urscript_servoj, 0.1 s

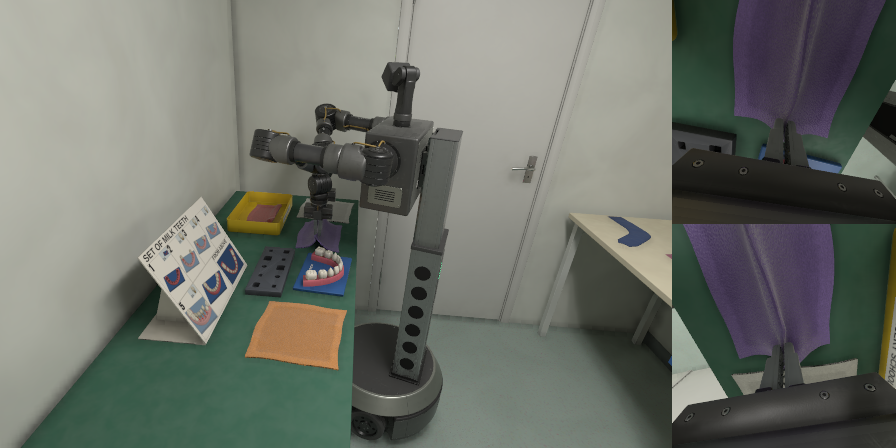R joints 96 8 -116 123 -65 -9 96, 374 -87 866, 0 0 -100, 96 28 0, 4. L joints 94 5 -116 133 -69 -14 141, 320 94 866, 1 0 -100, -96 -28 -1, 4. Torso joints 742. Base. Camera -216 1431 1588, 29 -86 -43, -94 -35 6
servoj([1.6726, 0.1336, -2.0317, 2.1516, -1.1397, -0.1573, 1.6740]) # right
rq_move(246) # right
servoj([1.6408, 0.0831, -2.0193, 2.3285, -1.1982, -0.2495, 2.4678]) # left
rq_move(245) # left
set_torso([0.742])
set_base([0.000, 0.000, 0.0000])

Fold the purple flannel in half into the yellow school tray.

servoj([1.7336, 0.1433, -1.9887, 2.1934, -1.1587, -0.0928, 1.7098]) # right
rq_move(249) # right
servoj([1.7100, 0.0929, -1.9700, 2.3726, -1.2032, -0.1739, 2.5044]) # left
rq_move(249) # left
set_base([0.000, 0.000, -0.0004])
